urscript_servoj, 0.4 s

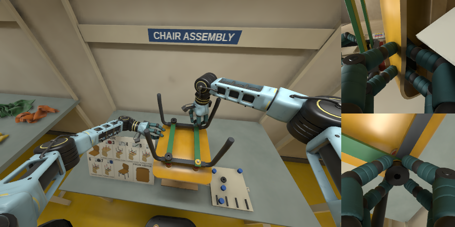R joints 97 23 -100 77 -83 84 -151, 541 -94 1061, 0 0 -100, 91 41 0, 10, tips 19 -14 131, 19 12 131, -19 16 130, -19 -14 131. L joints 56 36 -82 55 -19 73 61, 511 88 979, -11 -98 -17, 10 16 -98, 1, tips 18 10 130, 19 -7 130, -19 -7 131, -19 11 130. Torso joints 798. Base. Camera 137 8 1502, 72 6 -70, 8 -100 0
servoj([1.6848, 0.4065, -1.7494, 1.3467, -1.4426, 1.4632, -2.6349]) # right
rq_move(232) # right
set_thumb([0.019, -0.014, 0.131]) # right
set_index([0.019, 0.012, 0.131]) # right
set_middle([-0.019, 0.016, 0.130]) # right
set_ring([-0.019, -0.014, 0.131]) # right
servoj([0.9764, 0.6285, -1.4311, 0.9621, -0.3319, 1.2693, 1.0657]) # left
rq_move(253) # left
set_thumb([0.018, 0.010, 0.130]) # left
set_index([0.019, -0.007, 0.130]) # left
set_middle([-0.019, -0.007, 0.131]) # left
set_ring([-0.019, 0.011, 0.130]) # left
set_torso([0.798])
set_base([0.000, 0.000, 0.0000])

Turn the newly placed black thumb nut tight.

servoj([1.7076, 0.4014, -1.7848, 1.3440, -1.4138, 1.4446, -2.3935]) # right
rq_move(255) # right
set_thumb([0.019, 0.008, 0.120]) # right
set_index([0.019, -0.017, 0.113]) # right
set_middle([-0.019, -0.016, 0.113]) # right
set_ring([-0.019, 0.017, 0.113]) # right
servoj([0.9807, 0.6338, -1.4349, 0.9715, -0.3381, 1.2604, 1.0713]) # left
rq_move(255) # left
set_thumb([0.018, -0.016, 0.114]) # left
set_index([0.018, 0.023, 0.111]) # left
set_middle([-0.019, 0.027, 0.107]) # left
set_ring([-0.018, -0.030, 0.092]) # left
set_torso([0.799])
set_base([0.000, 0.000, -0.0002])
